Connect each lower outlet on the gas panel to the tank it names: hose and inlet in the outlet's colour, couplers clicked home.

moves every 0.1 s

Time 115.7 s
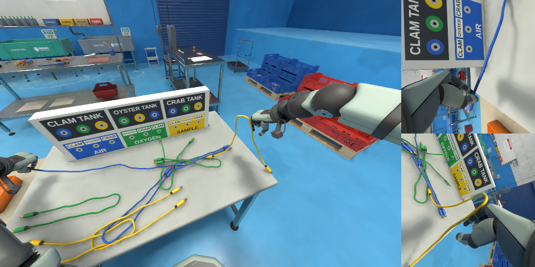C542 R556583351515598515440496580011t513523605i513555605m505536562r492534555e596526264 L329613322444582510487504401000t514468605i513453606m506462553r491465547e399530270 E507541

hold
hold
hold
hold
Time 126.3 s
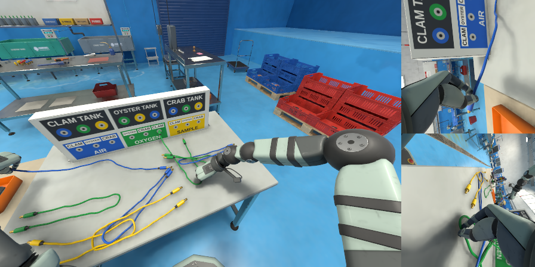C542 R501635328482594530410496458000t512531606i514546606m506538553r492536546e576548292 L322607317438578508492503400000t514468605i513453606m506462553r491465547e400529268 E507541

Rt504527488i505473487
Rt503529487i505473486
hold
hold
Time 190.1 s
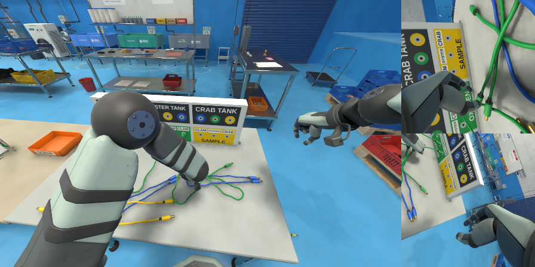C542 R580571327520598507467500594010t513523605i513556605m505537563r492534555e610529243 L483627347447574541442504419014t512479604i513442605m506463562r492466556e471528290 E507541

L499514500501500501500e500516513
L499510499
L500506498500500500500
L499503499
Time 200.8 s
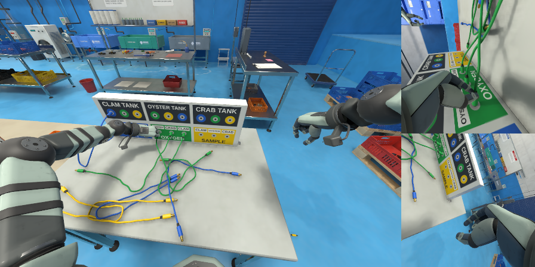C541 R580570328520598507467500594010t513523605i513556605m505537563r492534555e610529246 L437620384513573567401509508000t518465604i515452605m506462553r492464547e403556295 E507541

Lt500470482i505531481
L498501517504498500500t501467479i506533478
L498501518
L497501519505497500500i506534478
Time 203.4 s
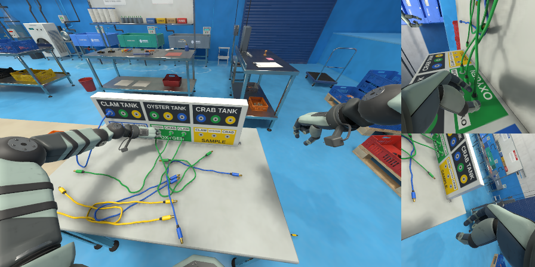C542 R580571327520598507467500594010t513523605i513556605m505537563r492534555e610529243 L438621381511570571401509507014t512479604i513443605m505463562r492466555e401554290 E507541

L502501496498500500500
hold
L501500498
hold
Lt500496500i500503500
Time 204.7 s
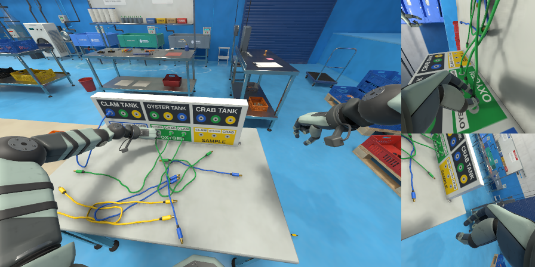C542 R580571327520598507467500594010t513523605i513556605m505537563r492534555e610529243 L438621381511571569401509507003t513474605i514452606m505463562r492466555e401553290 E507541

Li500505500
Lt500496499i500503499
Lt500490497i501507496m500500498r500500499
Lt501488497i502509496m500500497r500500497
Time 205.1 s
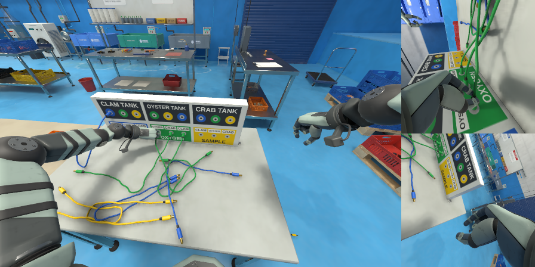C542 R580571327520598507467500594010t513523605i513556605m505537563r492534555e610529243 L439621381511571569401509507002t513473604i514455606m505463562r492466555e401553291 E507541

Lt501488497i502510496
Li502511496m500500497
Lt501489497r500500498
Lt501488497m500500497r500500498
Lr500500498
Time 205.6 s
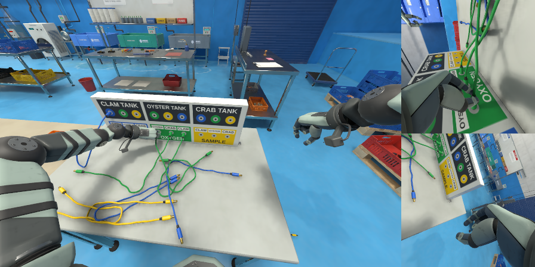C542 R580571327520598507467500594010t513523605i513556605m505537563r492534555e610529243 L438621381511571569401509507000t513471605i514455606m505463557r492466551e401553290 E507541

Lm500500497r500500498
L500499500t501483494i502517493r500500498
L500499500502500500500t502480492i504521490m500500498r500499498e497505500
L499499501503500499500m500499498
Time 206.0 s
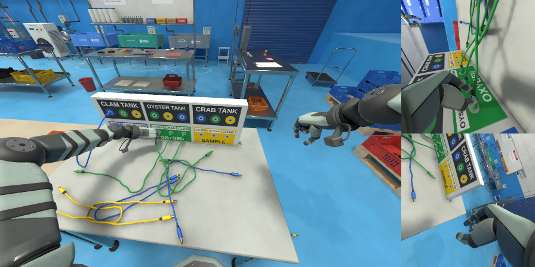C542 R580571327520598507467500594010t513523605i513556605m505537563r492534555e610529243 L438621381511570570401509507000t514471605i515455606m505463554r492466548e401554290 E507541

L498499501504500499500t502476489i503525487r500499499
L498498503504500500500t503473487i506528484r500499499
L499498506t503470484i507531481
L499498510502499500500t504467482i508534478r500499499
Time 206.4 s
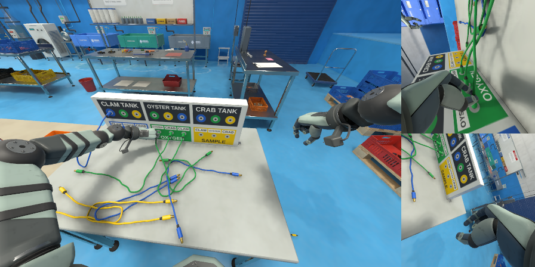C541 R580571327520598507467500594010t513523605i513556605m505537563r492534555e610529244 L438622382512568572401510508000t514469604i514454606m505462553r492464547e400555291 E507541

L499497513t504465479i508537474
L499497515t504465479
L499497517
L499497517
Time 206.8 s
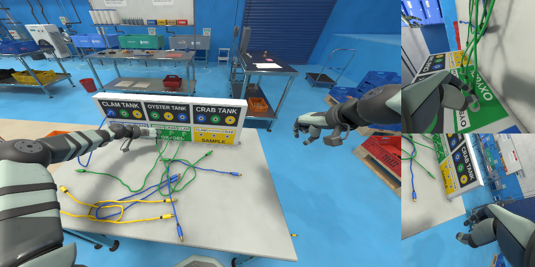C541 R580570328520598507467500594010t513523605i513556605m505537563r492534555e610529245 L438621384513569572401510508000t516469604i515454606m505462553r492464547e401557294 E507541

L499497517
hold
L498497517
L497497517
L497498517
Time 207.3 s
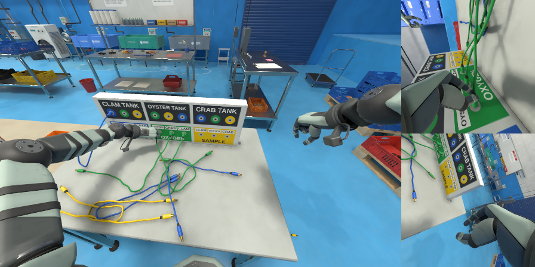C541 R580570328520598507467500594010t513523605i513556605m505537563r492534555e610529245 L438621384513569572401510508000t516469604i515454606m505462553r492464547e401557294 E507541

L498500516
L500499513
hold
hold
L500498514
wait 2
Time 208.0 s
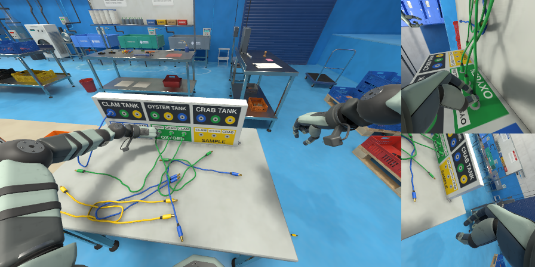C541 R580570327520598507467500594010t513523605i513556605m505537563r492534555e610529245 L438621385513568572401510508000t516469604i515455606m505462553r492464547e402557294 E507541

L500499506t502467482i505534478r500500501
L500500500t499482492i502519490m500501504r500501504
L501500499t498500499i499498498m500501507r500502506
Lt498507500i498490499m500500506r500500506
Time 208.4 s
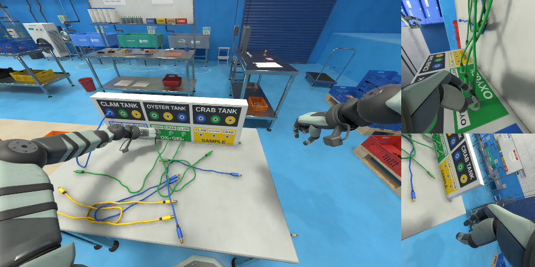C542 R580571327520598507467500594010t513523605i513556605m505537563r492534555e610529243 L438621382512567573401510507001t514472604i515454605m505463558r492465551e400556290 E507541

L500499500t498507500i498488500m500500505r500501505
Lt498507500i498488500m500500502
L500497499i499496500m500500502
L500494498t499501500i499500500
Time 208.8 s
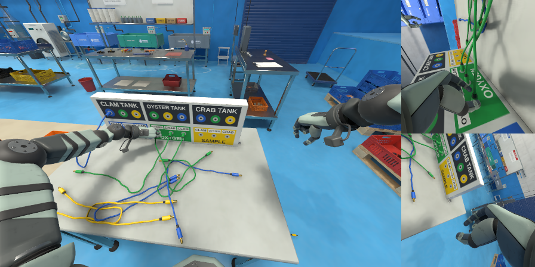C542 R580571327520598507467500594010t513523605i513556605m505537563r492534555e610529243 L438621383511567573401510507013t512479604i513442605m505463562r492466555e400555290 E507541

L500489498500497500500t500499501i500502501m500500501
L501484498499493500500
L503480497498488500500
L505480495498485501500t500499500
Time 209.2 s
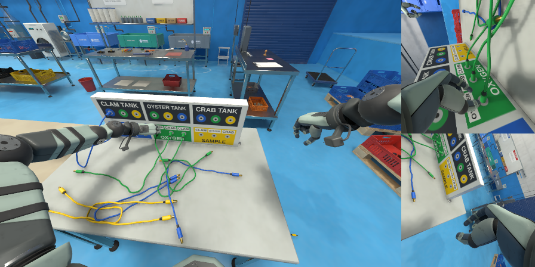C542 R580571326520598507467500594010t513523605i513556605m505537563r492534555e610529243 L438614382502568573401510494012t512477605i513444606m505463562r492466555e400549287 E507541

L508483492497481501500
L510488489497478500500
L512492485497477500500e506480491
L514496482496477500500e509482495
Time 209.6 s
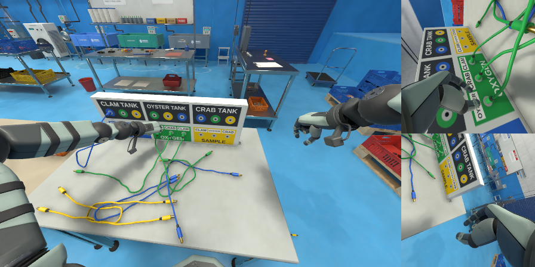C542 R580571327520598507467500594010t513523605i513556605m505537563r492534555e610529243 L442610377480572567408508463011t512477605i513444606m505463562r492466555e402539283 E507541

L515497480496477500500e516481499
L515499480497477500500
L515500480497477499500
L515499481497477499500
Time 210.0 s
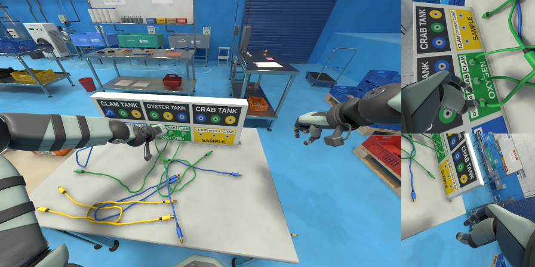C542 R580570327520598507467500594010t513523605i513556605m505537563r492534555e610529243 L448609369460575553425507434011t512477605i513444606m505463562r492466555e410531283 E507541

L515499481497476499500
L515499481498476498500
L514500481498476498500
L513501481498476498500
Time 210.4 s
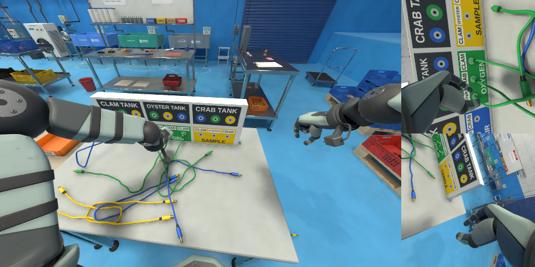C542 R580570327520598507467500594010t513523605i513556605m505537563r492534555e610529243 L454609360447578535451506413011t512477605i513444606m505463562r492466555e429523287 E507541

L512501482498476497500
L512502482499476497500e543502509
L510506485499476497500
L508510488499476497500
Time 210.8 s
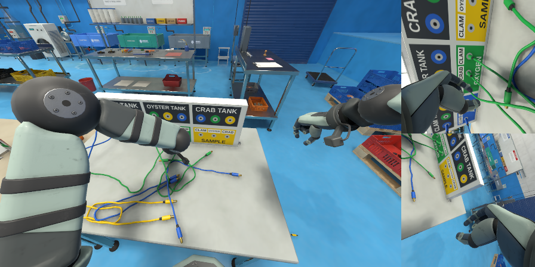C542 R580571327520598507467500594010t513523605i513556605m505537563r492534555e610529243 L460612353442581513484505401011t512477605i513444606m505463562r492466555e448524291 E507541

L506515491499478497500
L504517495499482497500e528515509
L501517498499486498500e524513505
L499514499500491499500e516511505
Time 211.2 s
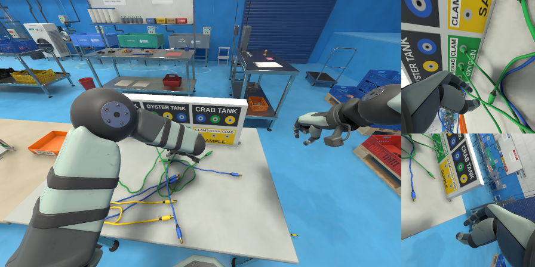C542 R580571327520598507467500594010t513523605i513556605m505537563r492534555e610529243 L461619351443582498509504400011t512477605i513444606m505463562r492466555e460529294 E507541

L498510499500495499500e508509505
L498506500
hold
L499500499
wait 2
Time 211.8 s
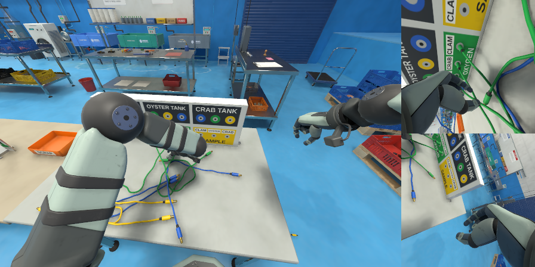C542 R580571327520598507467500594010t513523605i513556605m505537563r492534555e610529243 L461622351444583496511503401011t512477605i513444606m505463562r492466555e462532296 E507541

hold
hold
hold
L498500500
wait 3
L497503498
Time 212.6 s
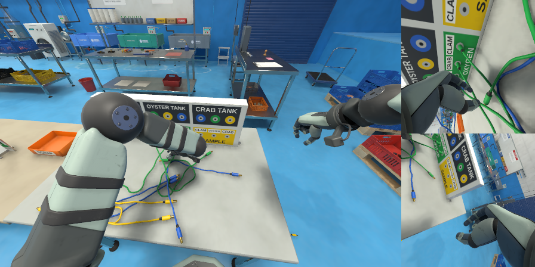C542 R580571327520598507467500594010t513523605i513556605m505537563r492534555e610529243 L461622351444583496511503401011t512477605i513444606m505463562r492466555e462532296 E507541

L494507498500499501500
L491512497
L491517497500499501500
L493518498500499501500
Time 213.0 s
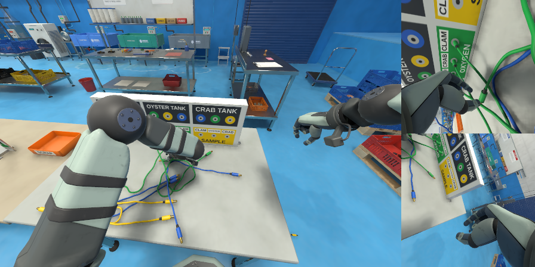C542 R580571327520598507467500594010t513523605i513556605m505537563r492534555e610529243 L458627350443582496513503401011t512477605i513444606m505463562r492466555e462535298 E507541

L496517499
L498512499
L499508499
L501504499
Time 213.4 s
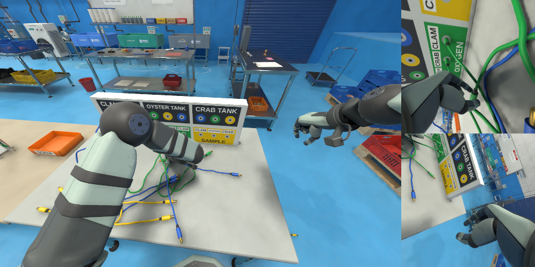C542 R580571327520598507467500594010t513523605i513556605m505537563r492534555e610529243 L457632350442582495513503401011t512477605i513444606m505463562r492466555e463539300 E507541

L503502500
L506500500
L507500500
L506500500
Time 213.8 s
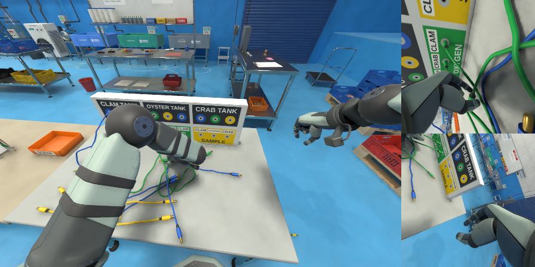C542 R580571327520598507467500594010t513523605i513556605m505537563r492534555e610529243 L460633350443582495513503401011t512477605i513444606m505463562r492466555e465540300 E507541

L504500500
hold
hold
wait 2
L498499498t500498500i500503500
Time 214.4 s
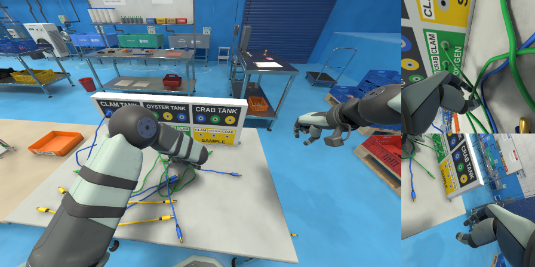C542 R580571327520598507467500594010t513523605i513556605m505537563r492534555e610529243 L461633351443582495513503401011t512477605i513444606m505463562r492466555e466540300 E507541

Lt500494500i500506500
Li500506500
Lt500494500i501507500
Lt500495500i501507500
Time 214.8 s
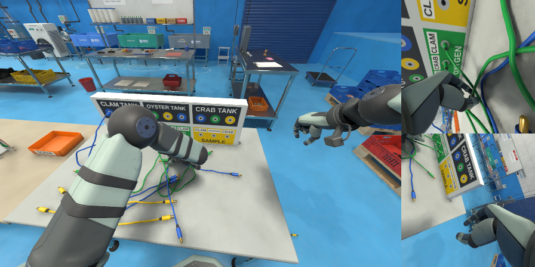C542 R580571327520598507467500594010t513523605i513556605m505537563r492534555e610529243 L461633350443582495513503401002t512471605i513450606m505463562r492466555e466540300 E507541

Lt500494500i501507500
Lt500495499i501507498
Lt501485495i502516494m500500498r500500499
Lt502477491i504523490m500500497r500500497
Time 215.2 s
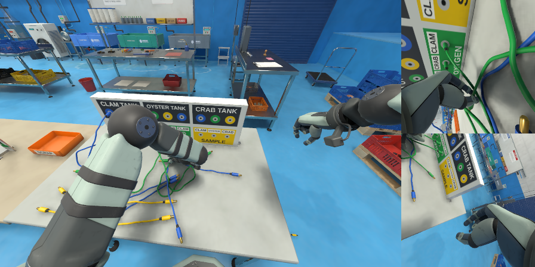C542 R580571327520598507467500594010t513523605i513556605m505537563r492534555e610529243 L461633350443582495513503401000t512470605i513453606m505463562r492466555e466540300 E507541

Lt503475489i505525488
Lm500500497
Lr500500498
Lm500500497r500500498
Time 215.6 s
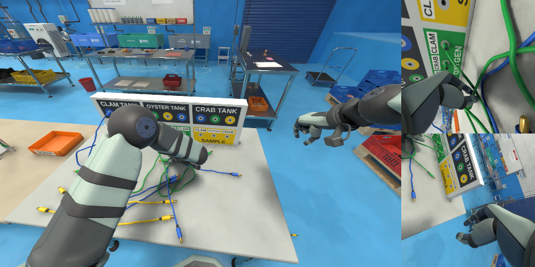C542 R580571327520598507467500594010t513523605i513556605m505537563r492534555e610529243 L461633350443582495513503401000t513469605i514454606m505463558r492466552e466540300 E507541

hold
Lm500500497r500500498
hold
L504499500t503475489i505526488m500500498r500500498
L510499501
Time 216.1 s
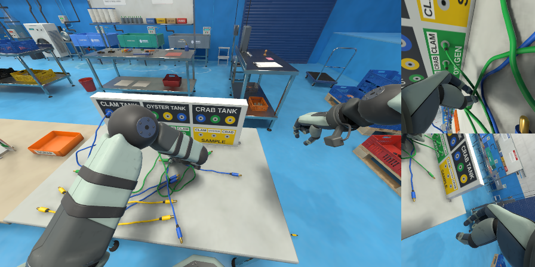C542 R580571327520598507467500594010t513523605i513556605m505537563r492534555e610529243 L462633350443582495513503401000t513469605i514454606m505463554r492466549e466540300 E507541

L517498501i505526487m500499498r500499498
L520497501
L518497501
L513498501
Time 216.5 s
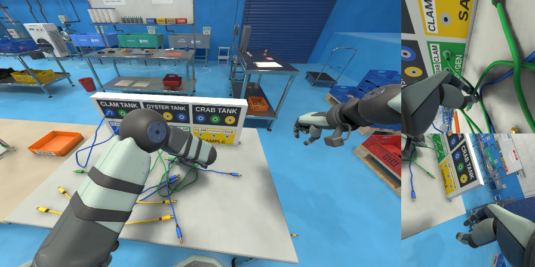C542 R580571327520598507467500594010t513523605i513556605m505537563r492534555e610529243 L469632351443582495513503401000t513469605i514455606m505462553r492465547e472541299 E507541

L507499500i505526487r500499499
hold
hold
hold
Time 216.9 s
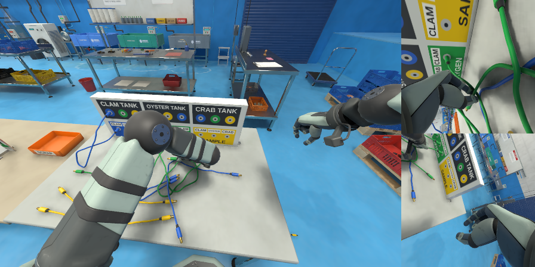C542 R580571327520598507467500594010t513523605i513556605m505537563r492534555e610529243 L471632352443582495513503401000t512469605i514455606m505462553r492464547e473542299 E507541

hold
L499496499
L499492499500501500500
L499486499500504501500
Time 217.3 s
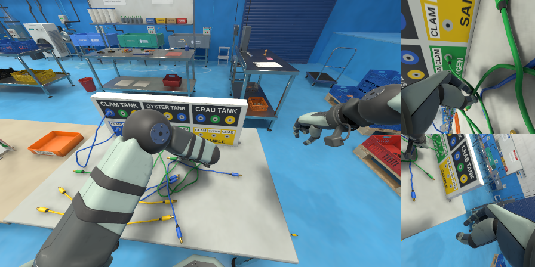C542 R580571327520598507467500594010t513523605i513556605m505537563r492534555e610529243 L471631352442582496513503401000t512469605i514455606m505462553r492464546e473541298 E507541

L499480498501507502500
L498472497501512503500
L496467494501516504500
L492467489501521505500e475468484
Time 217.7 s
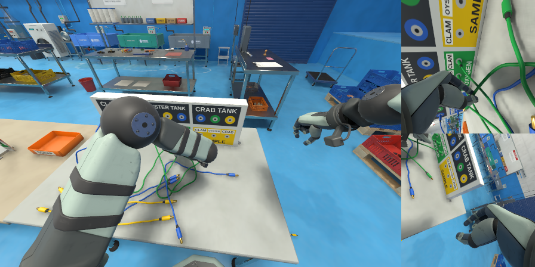C542 R580571326520598507467500594010t513523605i513556605m505537563r492534555e610529243 L470619351439579506496505400000t512469605i514455606m505462553r492464546e469531293 E507541

L487473484501524506500
L480480478502525506500
L474488473502525505500
L469493471502526505500
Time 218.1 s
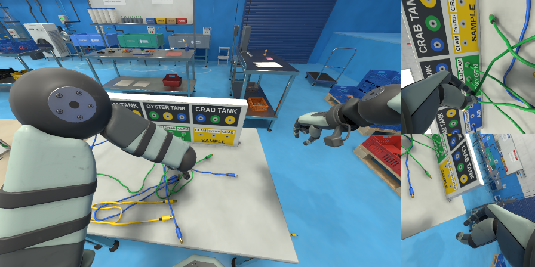C542 R580571327520598507467500594010t513523605i513556605m505537563r492534555e610529243 L463610344440573531460506409000t513469605i514455606m505462553r492464546e454518285 E507541

L467496473502525505500
L472498482502520504500
L479498492502516502500
L482497498502515502500
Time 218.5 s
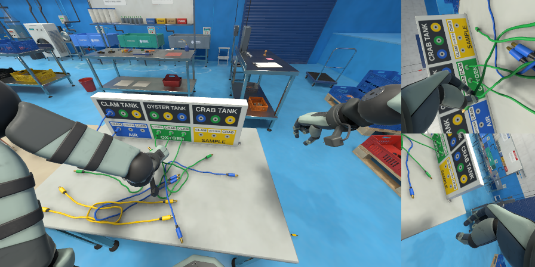C542 R580571327520598507467500594010t513523605i513556605m505537563r492534555e610529243 L453609337448569551434506425000t513469605i514455606m505462553r492464546e427517279 E507541

L483496502502515502500
L484496508503515502500
L485495513504516502500
L487493520504518502500e440568470
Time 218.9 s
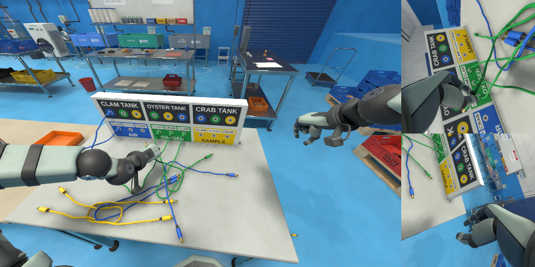C542 R580571327520598507467500594010t513523605i513556605m505537563r492534555e610529243 L446607341459565564419507441000t513469605i514455606m505462553r492464546e392537268 E507541

L488492529505522502500e458563475
L489491536506524502500e477545486
L490491539507525502500
L491491539507524502500
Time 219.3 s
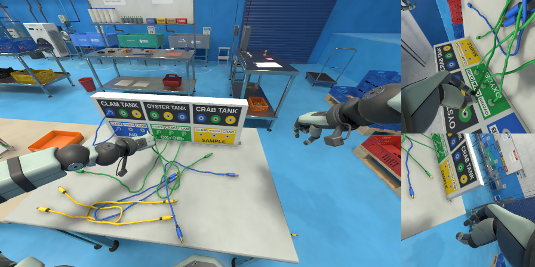C542 R580570327520598507467500594010t513523605i513556605m505537563r492534555e610529243 L441603356481559578405508471000t513469605i514455606m505462553r492464546e381556261 E507541

L491490537506523501500
L492490533505522500500
L492492528505519500500
L492495521504515500500
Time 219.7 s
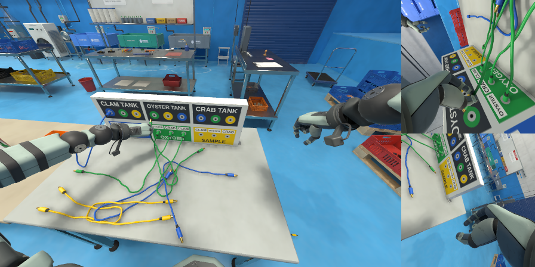C542 R580570327520598507467500594010t513523605i513556605m505537563r492534555e610529243 L438600371506552585400508502000t513469605i514455606m505462553r492464546e385554269 E507541

L494497513503511500500
L496499507502507500500
L498501502
L499502500
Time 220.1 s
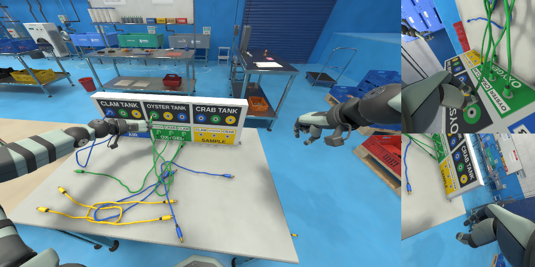C542 R580570327520598507467500594010t513523605i513556605m505537563r492534555e610529243 L436600375516550585401508514000t513469605i514455606m505462553r492464546e387554273 E507541

hold
hold
hold
hold
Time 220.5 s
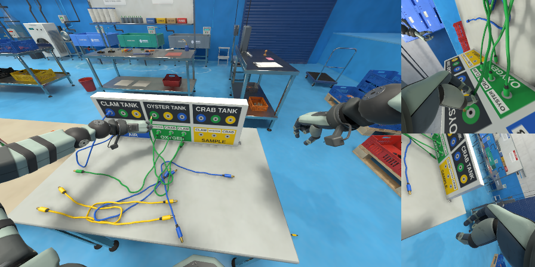C542 R580570327520598507467500594010t513523605i513556605m505537563r492534555e610529243 L436600375516550585401508514000t513469605i514455606m505462553r492464546e387554274 E507541

hold
L502499498
hold
hold
hold
